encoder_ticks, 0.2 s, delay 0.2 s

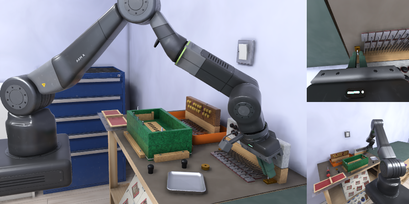R joints 29 60 59 20 39 138, 684 -355 35, 45 0 -89, 0 100 0, 8. Torso joints 487. Base. Camera 161 -893 387, 32 92 -23, 95 -32 1
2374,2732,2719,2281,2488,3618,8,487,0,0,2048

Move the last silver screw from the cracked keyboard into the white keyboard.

2374,2743,2719,2285,2479,3613,0,487,0,0,2048
